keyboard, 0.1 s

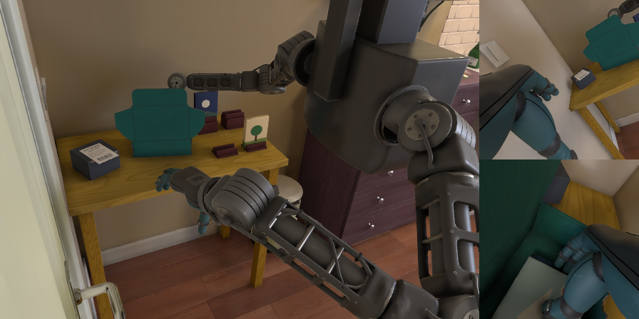R -264 708 1263, 17 98 -13, -97 14 -21, 50, tips 15 14 124, 21 79 125, 4 79 125, -12 80 122. L -75 479 576, -26 91 31, 61 41 -68, 96, tips 15 12 123, 21 -106 124, 4 -106 125, -13 -107 122. Base. Camera 752, 4 53 85, 100 -7 0

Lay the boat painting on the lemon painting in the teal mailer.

R> a5 s2 x1
